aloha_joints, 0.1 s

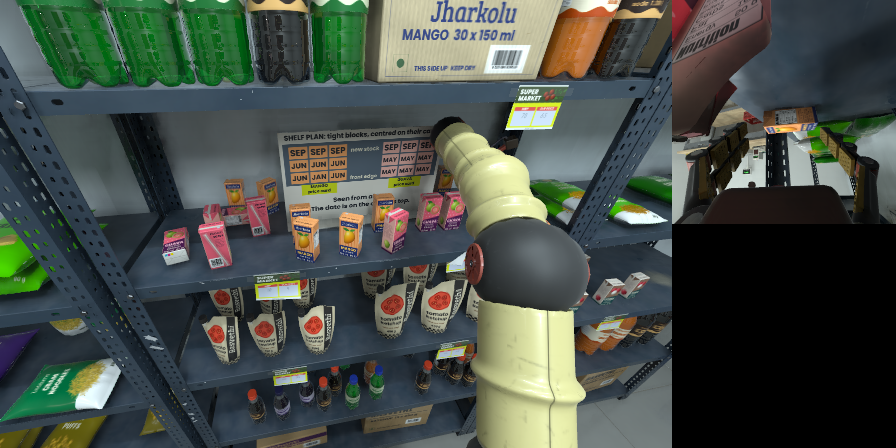R joints 17 22 7 61 -51 88 -89, 593 -401 61, -21 -74 -63, 96 -29 3, 110. Torso joints 37. Base. Head -10 32. Camera 66 173 400, 83 -15 -53, -17 -98 0
[0.304, 0.392, 0.119, 1.058, -0.883, 1.544, -1.547, 0.84, 0.037, 0.000, 0.000, 0.000, -0.174, 0.559]

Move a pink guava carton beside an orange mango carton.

[0.264, 0.379, 0.106, 1.047, -0.862, 1.640, -1.472, 0.53, 0.037, 0.000, 0.000, 0.000, -0.176, 0.561]
